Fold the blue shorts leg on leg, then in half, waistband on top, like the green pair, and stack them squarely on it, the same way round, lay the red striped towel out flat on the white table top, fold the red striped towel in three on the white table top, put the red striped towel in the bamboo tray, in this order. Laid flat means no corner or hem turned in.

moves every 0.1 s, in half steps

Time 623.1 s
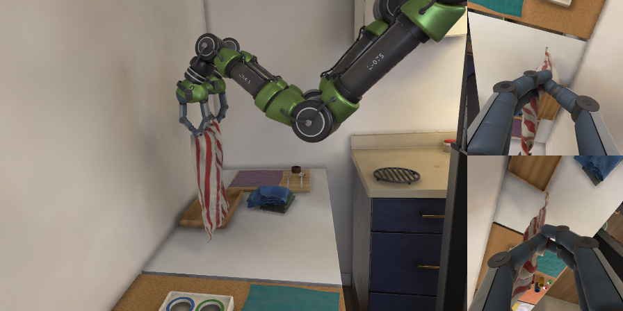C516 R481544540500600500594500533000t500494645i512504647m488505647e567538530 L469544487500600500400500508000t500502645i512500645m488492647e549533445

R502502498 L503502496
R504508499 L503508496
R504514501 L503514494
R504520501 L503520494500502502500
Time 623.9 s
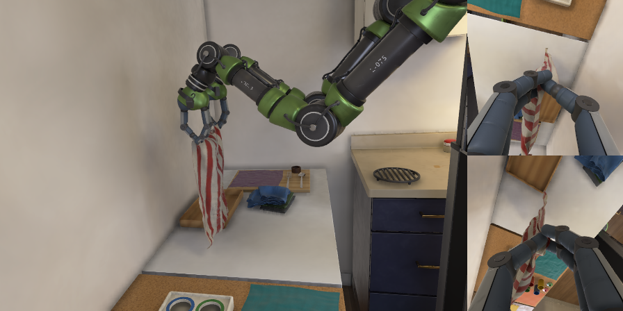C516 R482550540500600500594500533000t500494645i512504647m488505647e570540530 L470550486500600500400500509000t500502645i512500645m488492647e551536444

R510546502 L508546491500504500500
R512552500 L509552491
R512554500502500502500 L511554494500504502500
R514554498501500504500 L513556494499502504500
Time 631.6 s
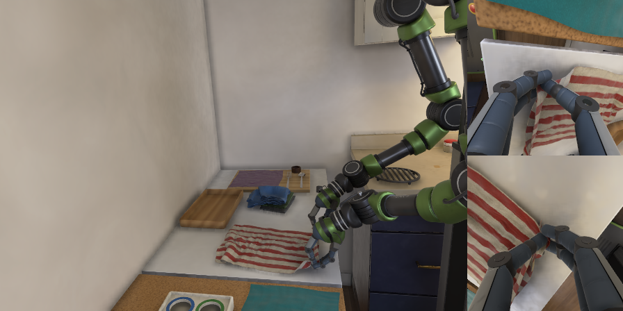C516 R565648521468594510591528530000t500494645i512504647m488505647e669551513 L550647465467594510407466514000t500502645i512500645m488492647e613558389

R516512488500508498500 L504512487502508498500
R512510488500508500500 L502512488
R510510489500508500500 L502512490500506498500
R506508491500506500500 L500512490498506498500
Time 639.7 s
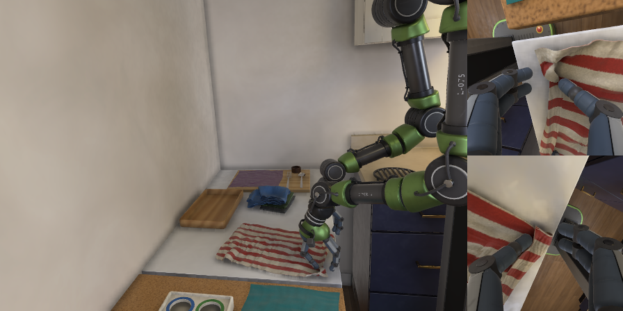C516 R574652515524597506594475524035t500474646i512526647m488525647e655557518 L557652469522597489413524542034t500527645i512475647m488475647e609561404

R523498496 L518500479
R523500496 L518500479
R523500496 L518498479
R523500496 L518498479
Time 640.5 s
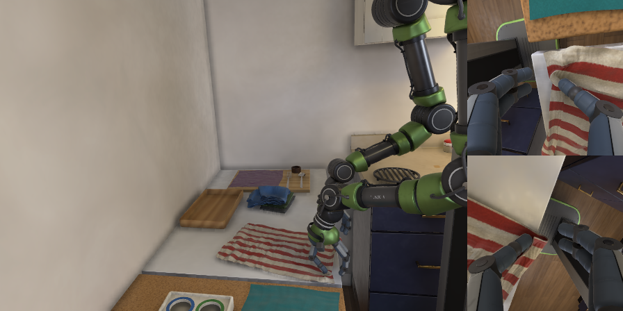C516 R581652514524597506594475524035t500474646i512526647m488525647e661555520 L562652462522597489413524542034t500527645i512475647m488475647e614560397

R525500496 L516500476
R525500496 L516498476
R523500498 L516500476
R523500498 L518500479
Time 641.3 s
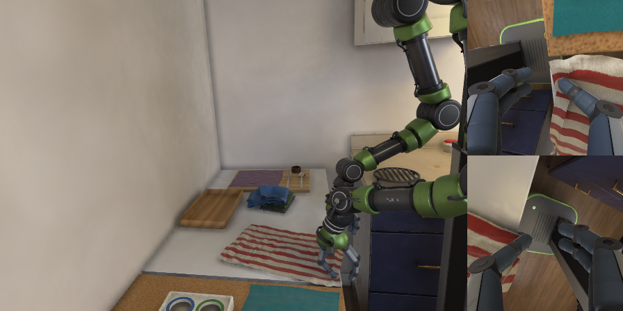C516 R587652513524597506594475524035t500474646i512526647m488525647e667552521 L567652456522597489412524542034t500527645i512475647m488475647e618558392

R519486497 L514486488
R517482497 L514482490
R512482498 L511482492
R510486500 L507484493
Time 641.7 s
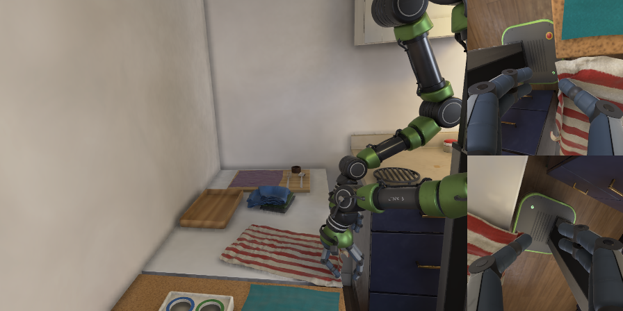C516 R590649513524597506594475524035t500474646i512526647m488525647e669551522 L569649454521597489413524542034t500527645i512475647m488475647e620557389

R506490499 L505490495
hold
hold
hold
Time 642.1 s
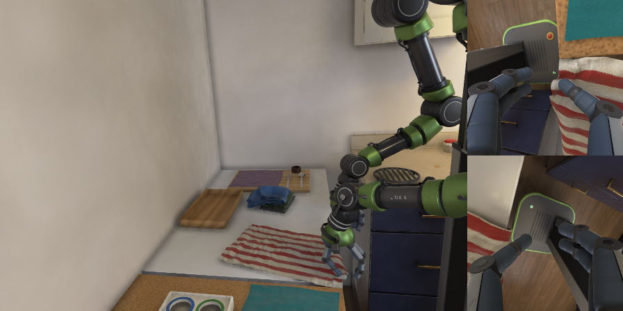C516 R591648513524597506594475524035t500474646i512526647m488525647e670550523 L570648454522597489413524542034t500527645i512475647m488475647e621557388

hold
hold
hold
R498500502
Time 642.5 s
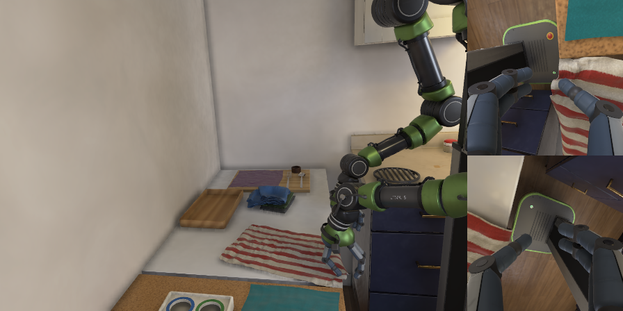C516 R591648513524597506594475524035t500474646i512526647m488525647e670550523 L570648454522597489413524542034t500527645i512475647m488475647e620557388

hold
hold
R500500500
hold
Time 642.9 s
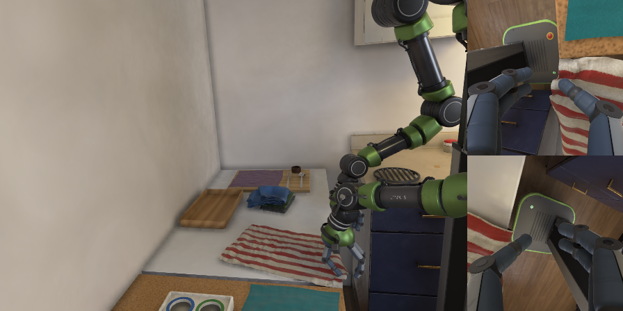C516 R591648513524597506594475524035t500474646i512526647m488525647e670550522 L570648454522597489413524542034t500527645i512475647m488475647e620557388

hold
hold
hold
hold
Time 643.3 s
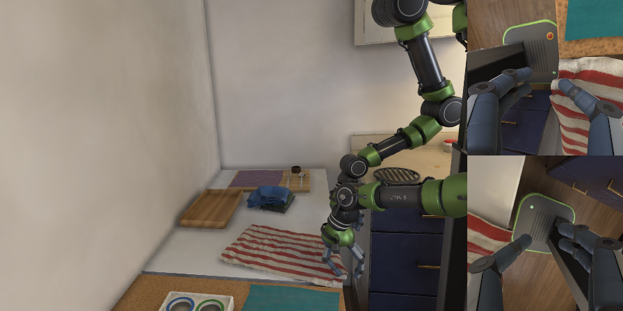C516 R591648513524597506594475524035t500474646i512526647m488525647e670550522 L570648454522597489413524542034t500527645i512475647m488475647e620557388

hold
hold
hold
R498498500
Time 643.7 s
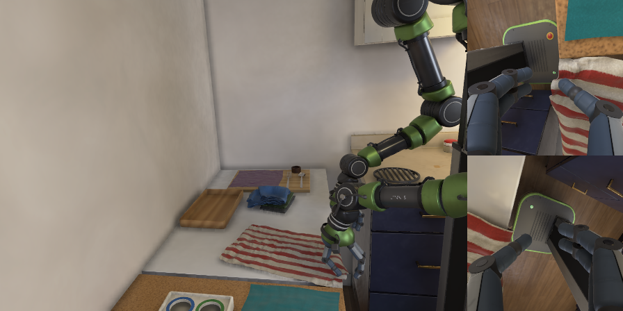C516 R591648513524597506594475524035t500474646i512526647m488525647e670550522 L570648454522597489413524542034t500527645i512475647m488475647e620557388

R496498499 L500498500502498502500
R492496499500498500500 L500496500
R490496498 L500494498501498504500
R488496500500496500500 L500492498501496504500
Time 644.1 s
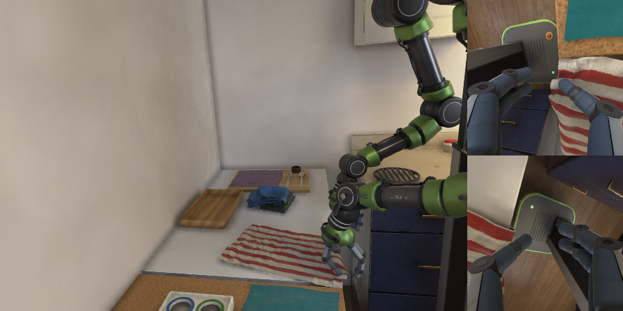C516 R590648513524597506594475525035t500474646i512526647m488525647e670551522 L570648454521597490412523541034t500527645i512475647m488475647e621557387

R484496499500496500500 L498490498503496507500
R482496499500494500500 L496488497503494507500
R480494499500494500500 L494488499503494509500
R478494500500494500500 L492488499503494509500
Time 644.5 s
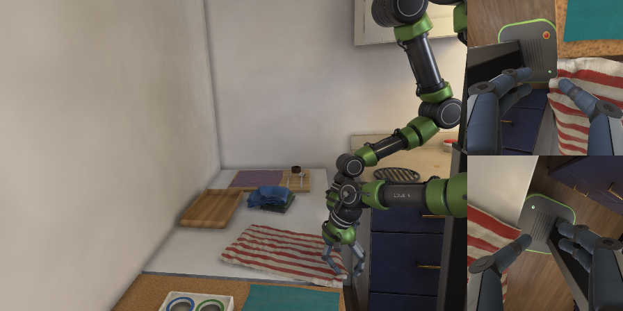C516 R587647513524597507593475527035t500474646i512526647m488525647e668552522 L569646453518598492410519539034t500527645i512475647m488475647e622556386

R476494500500494500500 L490486498503494509500
R478496500500492500500 L486486500505492509500
R478498500500492500500 L484486499504492511500
R480498501500492500500 L484486499504492511500
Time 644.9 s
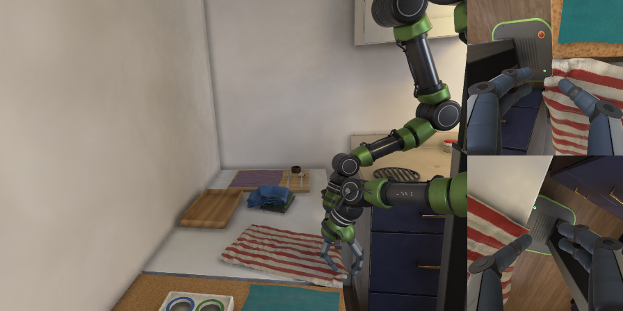C516 R584646513524597508592475531035t500474646i512526647m488525647e665553521 L567644453513599494408514536034t500527645i512475647m488475647e622556384

R480498501500492500500 L484486499502494511500
R480498501500494500500 L482486501505494509500
R482498499500494500500 L480486501505492509500
R482498499500494500500 L478486500505492509500
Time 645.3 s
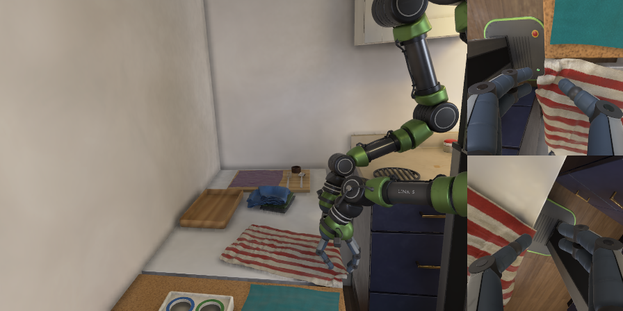C516 R581646513523597508591475534035t500474646i512526647m488525647e663554520 L564642453509600496406509534034t500527645i512475647m488475647e623555384

R482498501500492500500 L478486500502492511500
R484498501500492500500 L478486500502492511500
R486500502500492500500 L475486502502492511500
R486500500 L475484502504492511500
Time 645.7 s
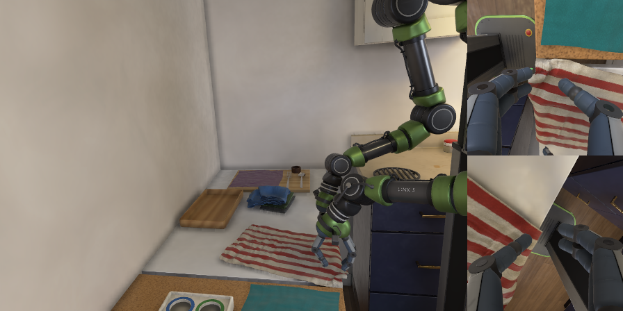C516 R578646513523597509589475538035t500474646i512526647m488525647e660555520 L561640454504600498405504529034t500527645i512475647m488475647e624555384

R486500500500496500500 L473484502504494511500
R486502502 L469484503504494511500
R488504502 L465486502504494511500
R489506502 L461486506505492509500
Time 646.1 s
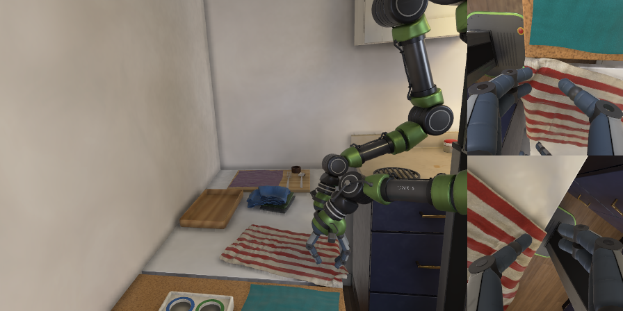C516 R576646513523597510588475540035t500474646i512526647m488525647e658556519 L555637454497600501403497526034t500527645i512475647m488475647e624555384

R490508500 L456486507505492509500
R490512500 L450486508504492511500
R490514500 L448486508504492511500
R489516502 L444486509504492511500
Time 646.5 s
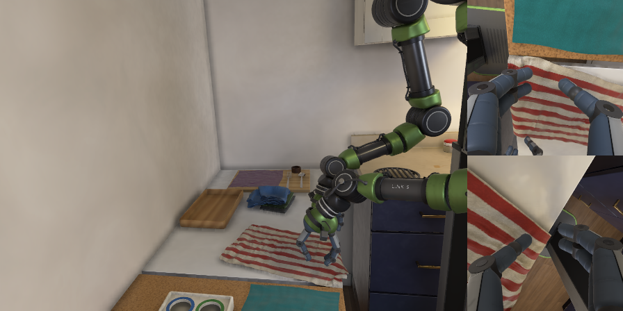C516 R574648513523597510588475540035t500474646i512526647m488525647e656556519 L548635455492600503403492521034t500527645i512475647m488475647e624556387

R491516503 L444486509504492511500
R494516501 L446488509503494509500
R496514501 L450490508503494509500
R496512499 L456490507503494507500
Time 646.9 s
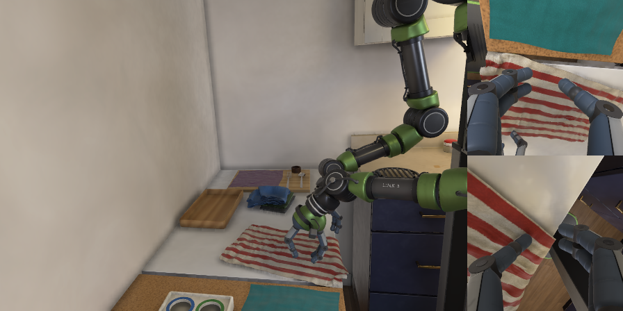C516 R573651514523597510588475540035t500474646i512526647m488525647e654557519 L539633457487599505402487517034t500527645i512475647m488475647e622558392

R496510499 L463492506503496507500
R498508500 L469492505
R498506500 L477494504501498504500
L486496502
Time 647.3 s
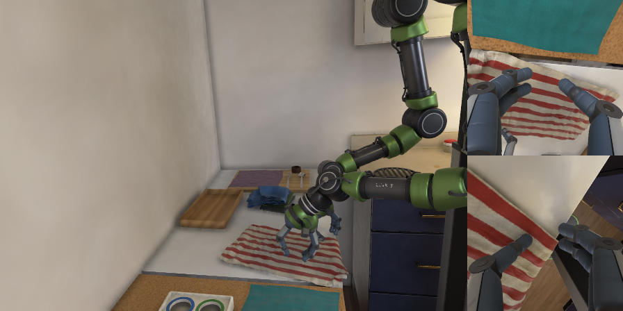C516 R572652514523597510588475540034t500475645i512526647m488525647e653557519 L534632458485599506403484515034t500527645i512475647m488475647e620558395

R502504500
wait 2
Rt500498501
hold
Rt500497501
R504502503
R505504507
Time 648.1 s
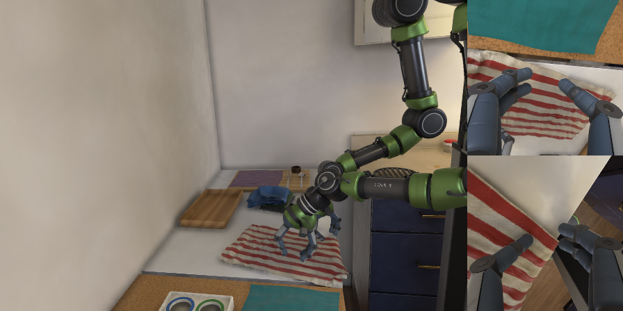C516 R572652514522597510589476540033t500475645i512526647m488525647e653557519 L533632458484598506403483515034t500527645i512475647m488475647e620558395

R504504511t500496501
R506504515
R507504519
R507504521
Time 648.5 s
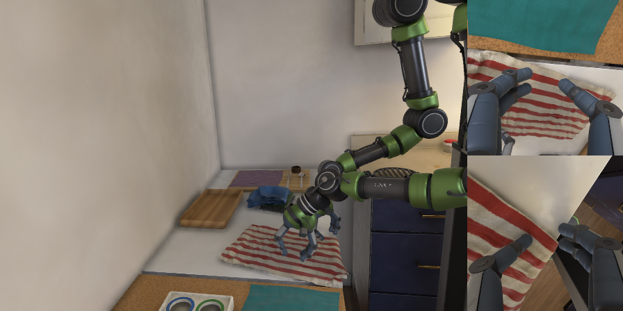C516 R572652515522597510589476540034t500474645i512526647m488525647e653557518 L533632458484598506403483515034t500527645i512475647m488475647e620558395

R506504523t500496501
R506504523
R508504524
R508504524
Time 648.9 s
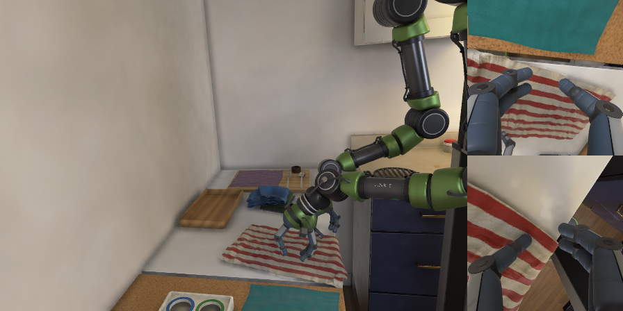C516 R572652518522597509589476540035t500473645i512526647m488525647e653557516 L533632458484598506403483515034t500527645i512475647m488475647e620558395

R508504524
R506504523
R506504523t500498501
R506504523
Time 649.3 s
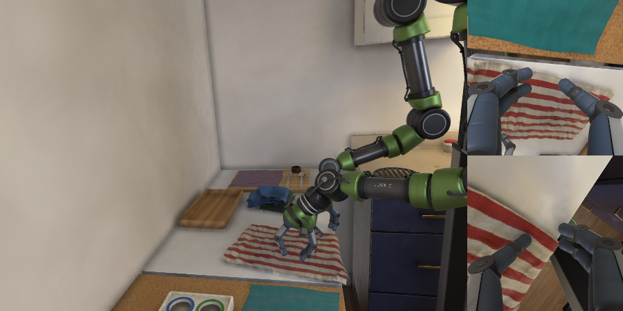C516 R573652522522597509589476540035t500473646i512526647m488525647e654557514 L533632458484598506403483515034t500527645i512475647m488475647e620558395

R506504523
R507504521
R505504517t500498500
R506504515
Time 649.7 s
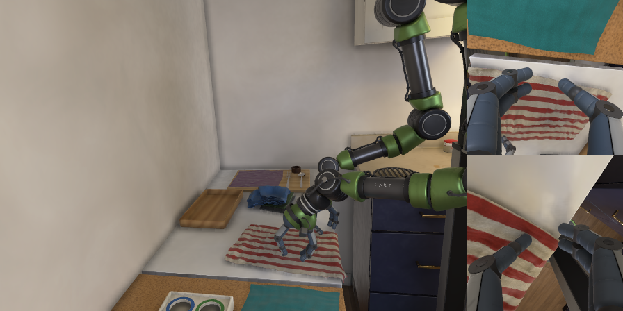C516 R573652525522597509589476540035t500473646i512526647m488525647e653557513 L533632458484598506403483515034t500527645i512475647m488475647e620558395

Rt500499500
hold
Rt500499501
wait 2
R502500500500500500500 L495494505
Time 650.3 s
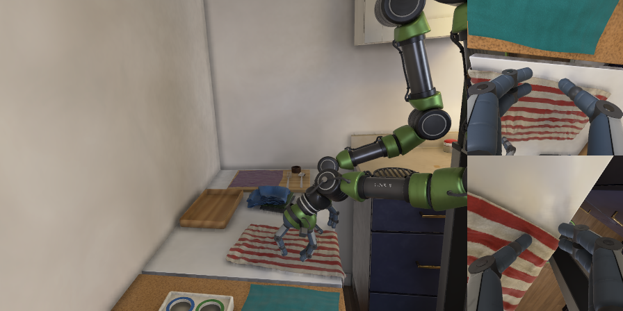C516 R574652526522597510589476540035t500474645i512526647m488525647e653557512 L533632458484598506403483515034t500527645i512475647m488475647e620558395

R502494502500500502500 L490488511
R500484502499500504500 L481480517498500498500
R497476504499502506500 L474472522
R493466503499502508500t500501500 L465464529499502496500
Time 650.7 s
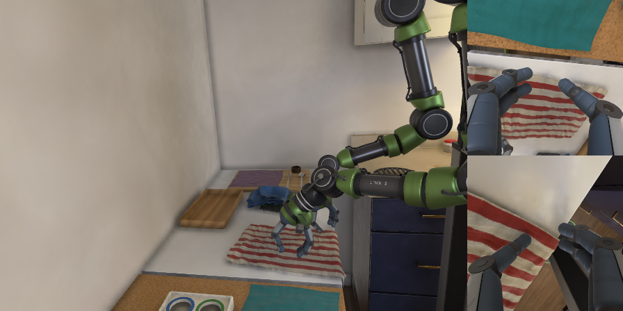C516 R573650526521597509589477540036t500472646i512526647m488525647e655557512 L530630460485599505402484515034t500527645i512475647m488475647e618559397

R489460504496502510500 L458458534499502496500
R483454505496502512500 L451454539497502493500
R478450509496504512500 L449452542497502493500
R472450510496504512500 L446454544497502493500
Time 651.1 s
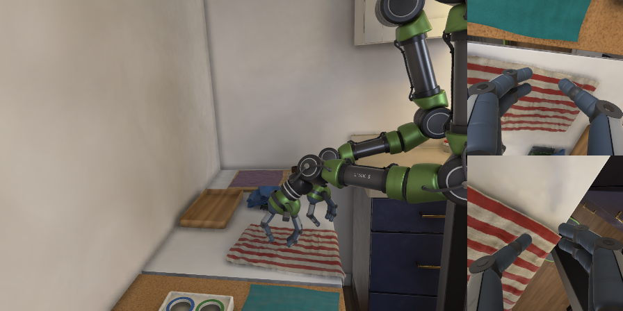C516 R571644527515599507591483539035t500473646i512526647m488525647e657556510 L523623465487599504402487516034t500527645i512475647m488475647e612560403

R468450509496504512500 L448460544497504493500
R466452511496504512500 L451468543497504493500
R462452510496506512500 L453474541497502493500
R458454511496508510500 L453480539499502494500
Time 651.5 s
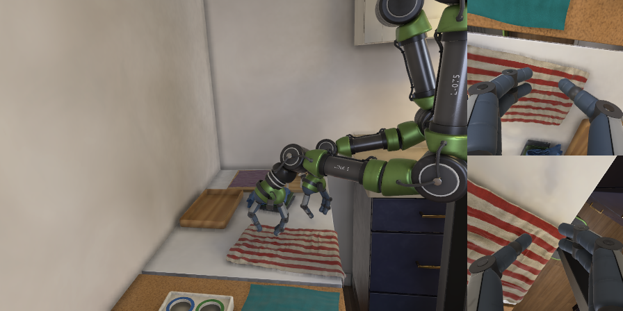C516 R565636529509599505592489537035t500473646i512526647m488525647e656556509 L515618472491600503402491518034t500527645i512475647m488475647e603561411

R451454514497510506500 L455484539499502496500
R443456515499510506500 L457486538499502496500
R435456516499510504500 L457488538499502496500
R426458516499510504500 L459488538499504496500
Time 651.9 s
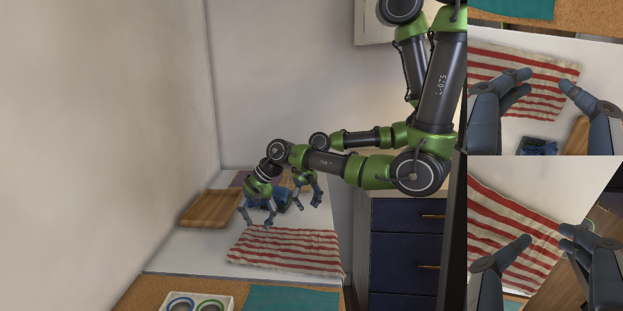C516 R557630531506600503594493532035t500473646i512526647m488525647e651557510 L508616478494600502402494519034t500527645i512475647m488475647e595560418

R420458519497512504500 L459490538499504496500
R412458520499512506500 L462490536
R405460523499512506500 L462490534499502496500
R397460524499510506500 L464492535499502496500
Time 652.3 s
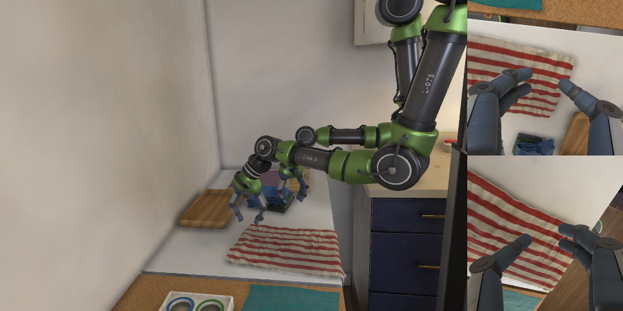C516 R544623534504600502596495526035t500473646i512526647m488525647e641560513 L502615484496600501402496521034t500527645i512475647m488475647e587558424

R391460525499510504500 L464492535499502496500
R391464525499510504500 L468494533499502496500
R391466523499510504500 L471494530498502498500
R401470520499508504500 L476496524498502498500
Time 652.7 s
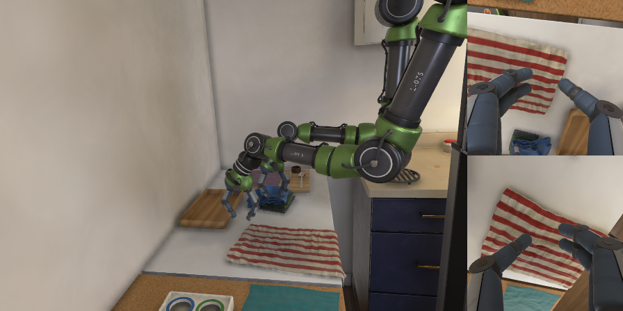C516 R526618538502600501598497521035t500473646i512526647m488525647e626561518 L496614490499600500402499522034t500527645i512475647m488475647e581555430

R414474518499508504500 L480496521
R431478513 L485498516500502498500
R448484510499504504500 L490498513
R466490507
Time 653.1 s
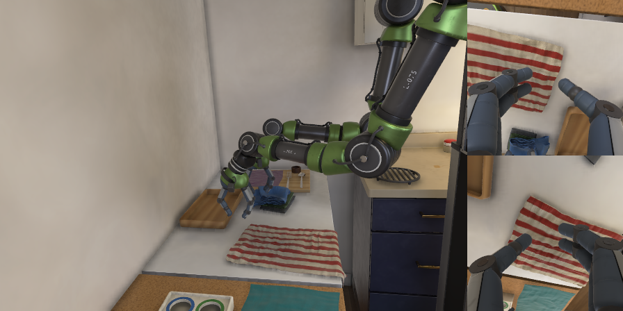C516 R514615541501600501598499517035t500473646i512526647m488525647e615560521 L493614493500600500403500523034t500527645i512475647m488475647e577554433

R483494503500502502500 L498498502
hold
hold
R502498498
hold
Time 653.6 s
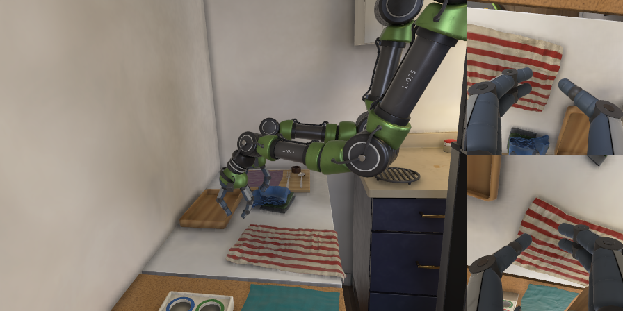C516 R512614542500600500599500517035t500473646i512526647m488525647e613560521 L493614493500600500403500523034t500527645i512475647m488475647e576553433

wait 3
R505498497
hold
hold
R502498498
hold
L502498498
hold
R502502498 L502502498
